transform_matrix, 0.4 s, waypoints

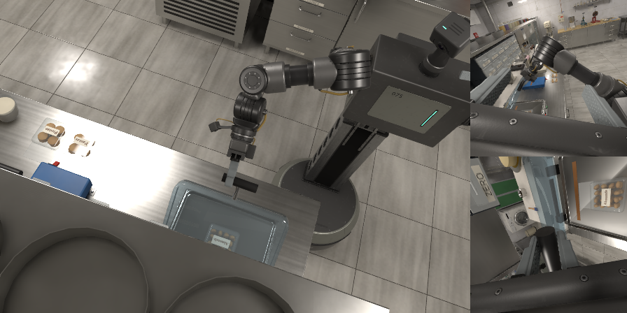R 619 -478 465, 79 6 -61, -62 0 -79, 26. L 311 -2 776, 10 -99 -12, -90 -4 -44, 110. Camera 1080 -443 1453, -48 -4 -88, -31 94 13
right matrix: 0.051 -0.616 0.786 0.619 -0.998 -0.002 0.063 -0.478 -0.037 -0.788 -0.615 0.465; gripper: 0.026
left matrix: -0.426 -0.899 0.097 0.311 -0.149 -0.036 -0.988 -0.002 0.892 -0.435 -0.119 0.776; gripper: 0.110

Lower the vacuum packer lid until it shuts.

right matrix: 0.030 -0.678 0.735 0.560 -0.999 -0.001 0.040 -0.478 -0.027 -0.735 -0.677 0.376; gripper: 0.021
left matrix: -0.426 -0.900 0.098 0.312 -0.150 -0.037 -0.988 -0.002 0.892 -0.435 -0.119 0.775
